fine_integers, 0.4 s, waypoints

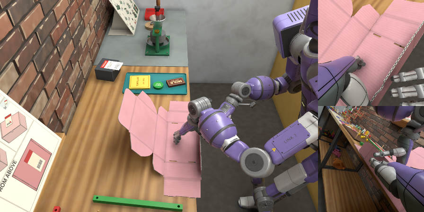R 337 -53 789, 21 21 -96, 67 68 29, 30, tips 56 104 74, 27 144 97, 5 153 102, -17 144 98. L 449 38 820, -43 19 -88, -81 35 47, 96, tips 16 14 122, 21 -130 107, 4 -131 108, -13 -131 104. Base. Camera 566 803 1752, 4 -73 -69, -100 -5 -1
33699,-5272,78943,11339,27777,4184,2968,5576,10356,7438,2662,14352,9700,467,15297,10223,-1740,14420,9788,44869,3847,82032,15461,-23571,-5864,9600,1552,1416,12234,2112,-12968,10706,396,-13087,10783,-1269,-13058,10404,0,0,0

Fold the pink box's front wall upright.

31560,-9766,79155,10872,28459,2916,2967,5646,10401,7450,2658,14351,9702,461,15297,10221,-1919,14564,9623,44363,4085,81259,15176,-23204,-6422,9600,1542,1424,12294,2106,-12977,10700,402,-12915,11117,-1276,-13059,10399,-5,1,-1
